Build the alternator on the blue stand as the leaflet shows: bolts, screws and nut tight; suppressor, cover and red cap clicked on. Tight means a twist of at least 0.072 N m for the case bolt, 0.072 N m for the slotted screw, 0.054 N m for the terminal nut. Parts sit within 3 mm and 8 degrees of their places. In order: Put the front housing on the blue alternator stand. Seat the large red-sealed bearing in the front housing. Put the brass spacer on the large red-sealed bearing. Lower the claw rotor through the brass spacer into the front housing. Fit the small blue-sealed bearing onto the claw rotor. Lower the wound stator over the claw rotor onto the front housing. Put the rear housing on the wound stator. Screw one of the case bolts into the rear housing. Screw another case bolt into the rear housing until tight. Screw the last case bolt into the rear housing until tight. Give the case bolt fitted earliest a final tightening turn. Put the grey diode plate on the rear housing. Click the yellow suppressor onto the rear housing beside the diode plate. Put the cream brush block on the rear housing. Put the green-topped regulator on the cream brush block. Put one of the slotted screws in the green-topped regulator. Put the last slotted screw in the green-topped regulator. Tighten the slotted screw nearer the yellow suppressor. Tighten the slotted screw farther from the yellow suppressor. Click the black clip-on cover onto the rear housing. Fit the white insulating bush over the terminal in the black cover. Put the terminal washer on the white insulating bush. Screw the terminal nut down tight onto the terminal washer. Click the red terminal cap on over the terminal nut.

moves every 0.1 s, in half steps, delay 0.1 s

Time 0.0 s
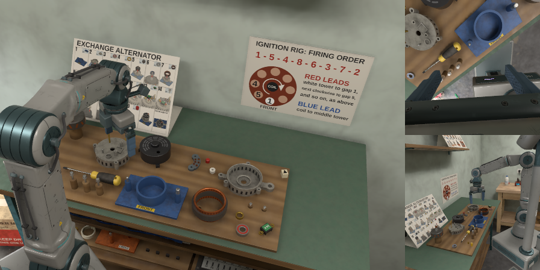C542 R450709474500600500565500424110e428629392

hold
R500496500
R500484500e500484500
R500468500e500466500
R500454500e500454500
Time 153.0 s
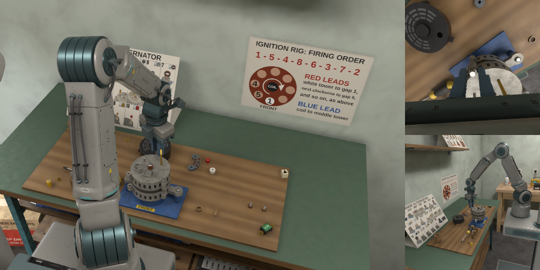C542 R475732489500600501576500435019e450613430

R500500500500388500500
R500500500500388500500
R500500500500388500500
R500500500500386500500
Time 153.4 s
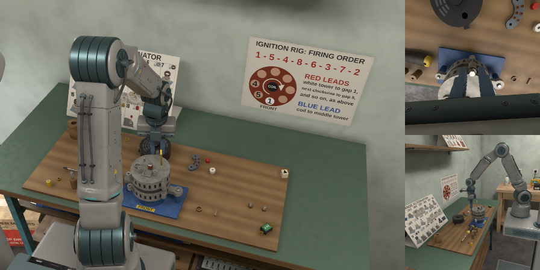C542 R475732489500600500600500510019e456613429

R500500500500386500500
R500500500500388500500
R500500500498388500500e516500498
R500500500498390500500
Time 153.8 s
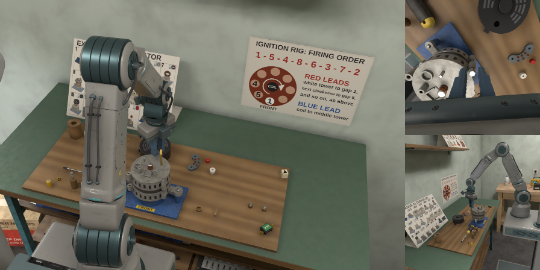C542 R475732489500600501562500579019e461612427

R500500500500424500500
R500500500500466500500
hold
R498500500500500500481
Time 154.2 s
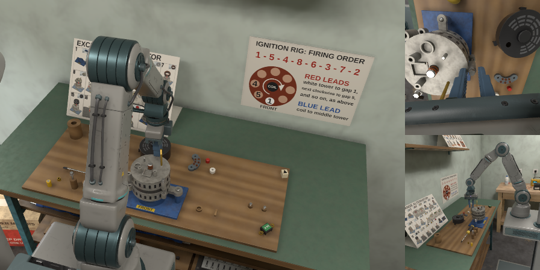C542 R476732489500600500512500599019e463612427

hold
hold
hold
R502500500500504500500
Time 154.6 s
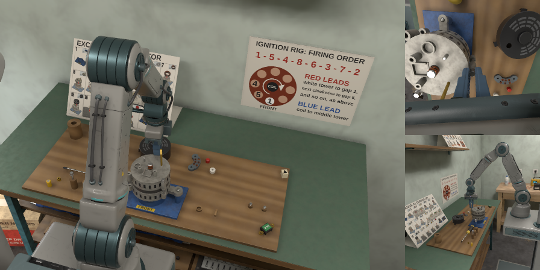C542 R475732489500600500512500599009e463612427

R502500500500538500500
R502500500502580500500
R502500500502606500500
R502500500500612500500
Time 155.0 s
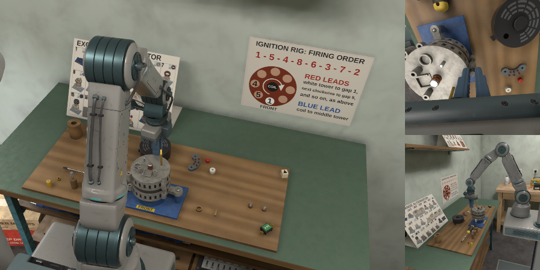C542 R475732489500600500547500588009e462612427

R502500500500612500500
R502500500500612500500
R502500500500612500500
R502500500500612500500
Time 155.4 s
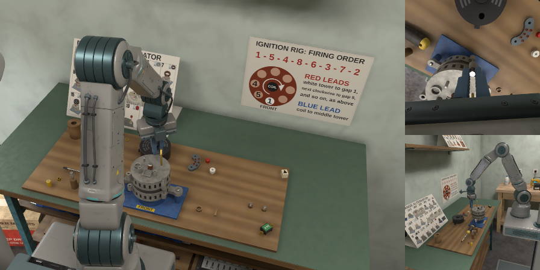C542 R475732489500600500596500528009e458612428

R502500500500612500500e469504508
R502500500500614500500
R502500500500614500500
R502500500500612500500
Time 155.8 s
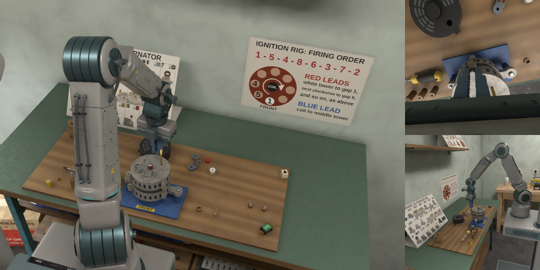C542 R475732489500600500587501450009e452613429

R502500500500612500500
R502498500500612498500
R502498500500612498500
R502498500500612500500
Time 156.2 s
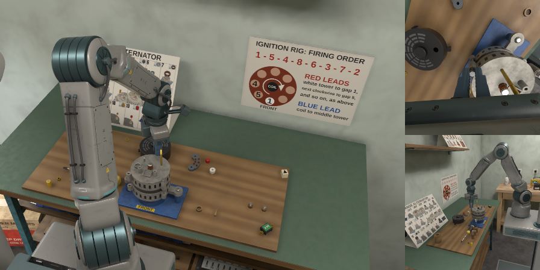C542 R475732489500600500524500403009e446614431

R502498500502614500500
R502498500502614500500e457514510
R502498500500612498500
R502498501500612498500
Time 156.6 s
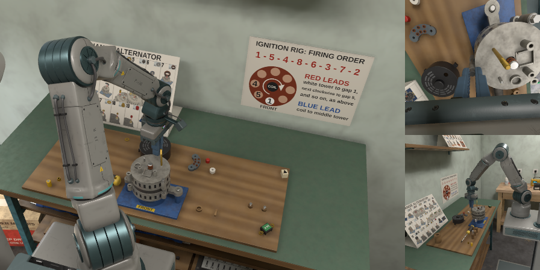C542 R475732489499600500447500416009e439617433

R502498501501612498500
R502498501501612498500
R502498501502612500500
R502498501502612500500
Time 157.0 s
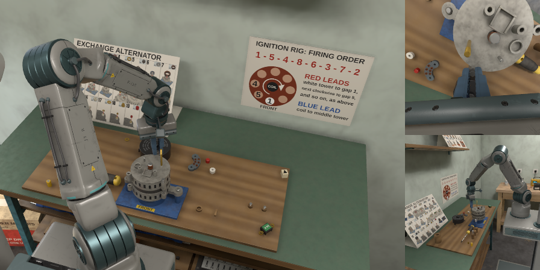C542 R475732489500600500402500479009e430621435

R502498501501614498500
R502498501500610498500
R502498501500576498500
R502498501500534500500
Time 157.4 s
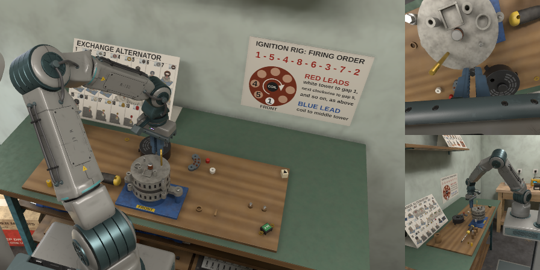C542 R475732489500600500416500554009e421627439

hold
hold
R500500500500500500500
hold
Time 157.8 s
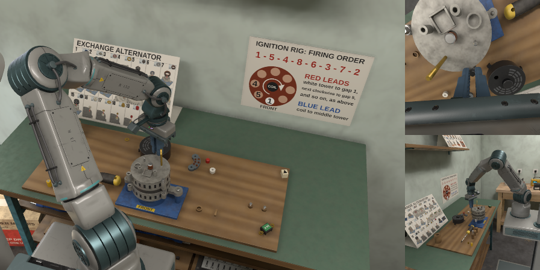C542 R475732489499600500420500561009e419628439

hold
hold
R500500500500498500510
hold
hold
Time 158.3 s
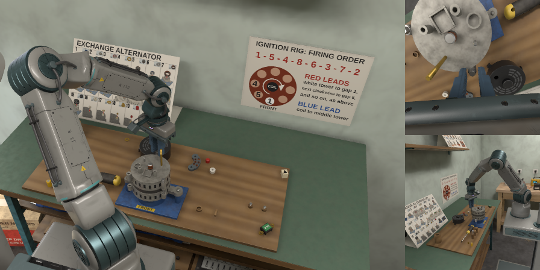C542 R475732489499600500420500560019e419628439

hold
R502500500500490500500
R502498500500450498500
R502498500500410498500
R500498500500390500500
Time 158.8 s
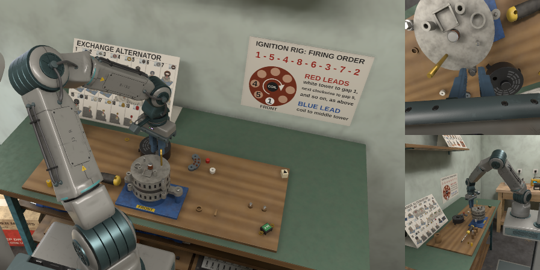C542 R475732489500600500413500549019e420627439

R500500500500388502500
R500500500500388500500
R500500500500388500500
R500498500500388500500
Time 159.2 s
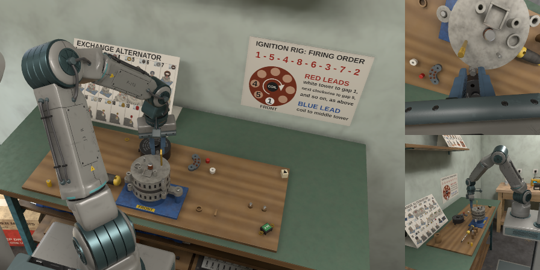C542 R475732489500600500404500472019e430620435

R502500500498388500500
R502500500498388500500
R500500500498388500500
R500500500500388500500e531490490
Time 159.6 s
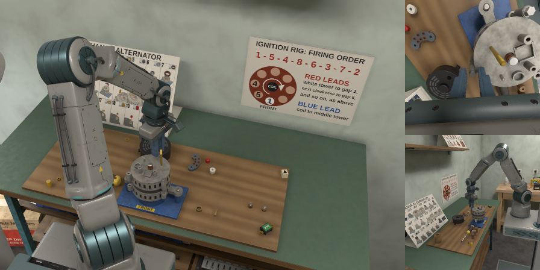C542 R475732489500600500453500411019e439617433

R500500500500388500500
R498500500498386500500
R500498500498386500500
R502500500500388502500
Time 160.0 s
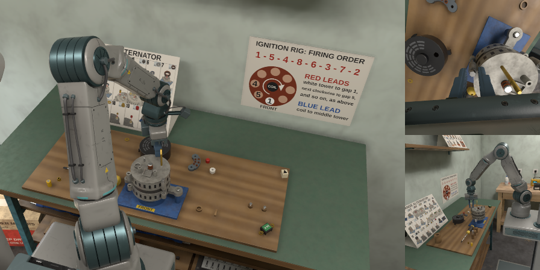C542 R475732489500600500532500405019e446614431

R500500500500388502500
R500500500500388500500
R500500500500388500500
R500500500498388500500
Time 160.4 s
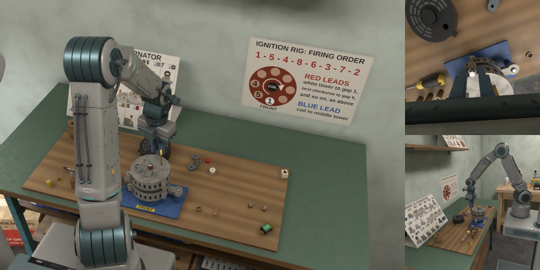C542 R475732489500600501590500457019e453613429

R500500500500388500500
R500500500500386500500e516498496
R500500498500386500500
R500500500500388500500
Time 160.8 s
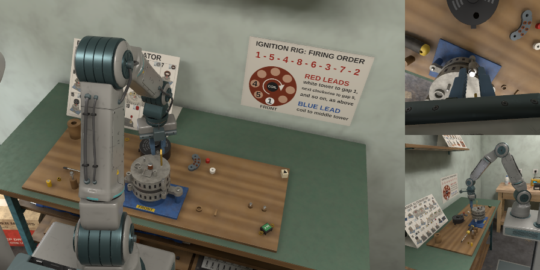C542 R475732489500600500593500536019e458613428

R500500500500388500500
R500500500500388500500
R500500500500398500500
R500500500500436500500
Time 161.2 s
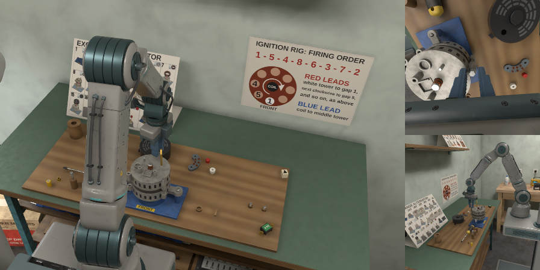C542 R475732489500600500539500592019e462612427

hold
hold
R500500500500500500481
hold
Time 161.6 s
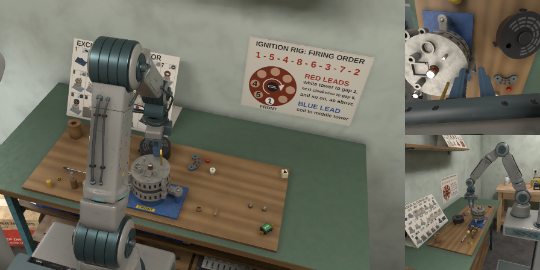C542 R475732489500600500512500599019e464612427

hold
hold
R500500500500512500500
R500500500500550500500
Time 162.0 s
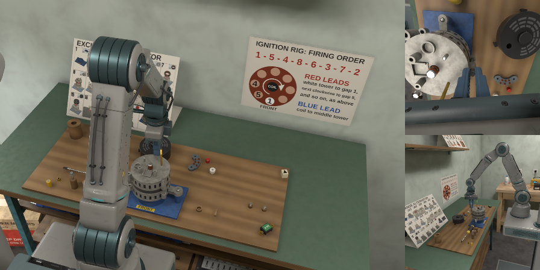C542 R475732489500600500512500599009e464612427

R500500500500588500500
R500500500500608500500
R500500500500612500500
R502500500500614500500
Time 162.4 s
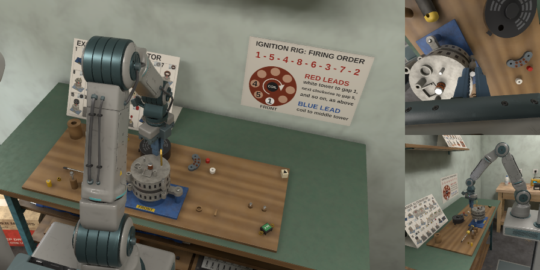C542 R475732489500600500567500574009e461612428

R502500500500614500500
R502500500500612500500e469502508
R502500500500612500500
R500500500500612498500
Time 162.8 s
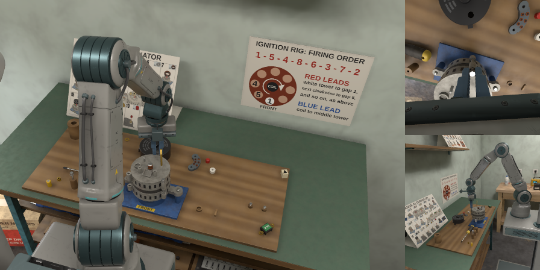C542 R475732489499600500600501503009e456613429

R500500500500612498500
R502500500500612500500
R502500500500614500500
R502498500500614500500
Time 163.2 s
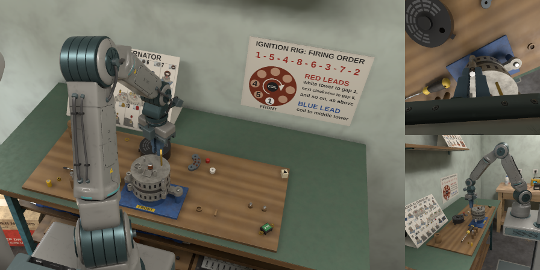C542 R475732489500600500571500430009e450614430

R502498500502612500500
R502498500501612498500
R502498500500612498500
R502498500500612500500
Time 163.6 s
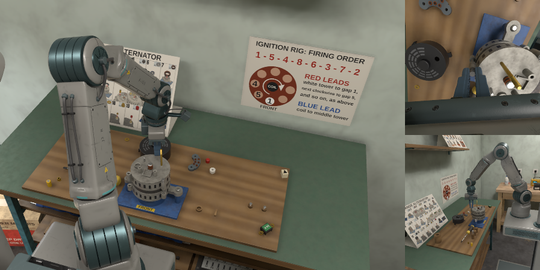C542 R475732489500600500499500400009e444615431

R502498500500612500500
R502498500502614500500e454518513
R502498501501606498500
R500500500500468500500
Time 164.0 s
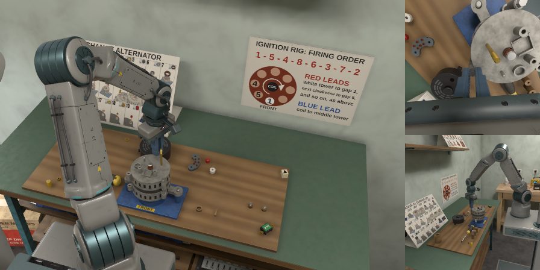C542 R475732489499600501427500431009e437617433

hold
hold
hold
hold
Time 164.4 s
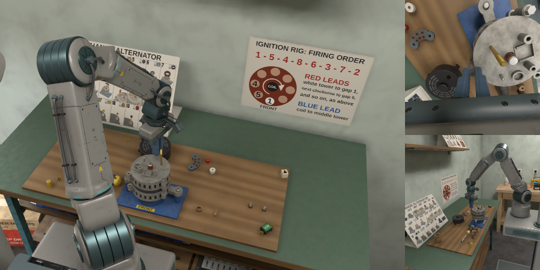C542 R475732489499600500445500416009e438617433

R502500500500506500500
R502500500500516500500
R502500500500520500500
R500500500500518500500
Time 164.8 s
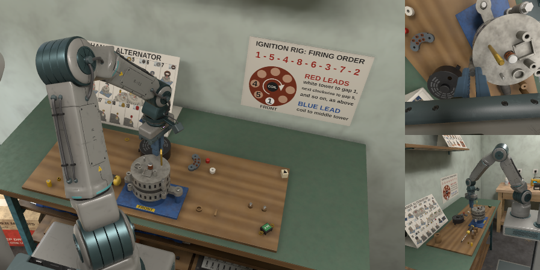C542 R475732489499600500440500420009e438617433

hold
hold
R500500500500502500500
hold
R500500500500502500510
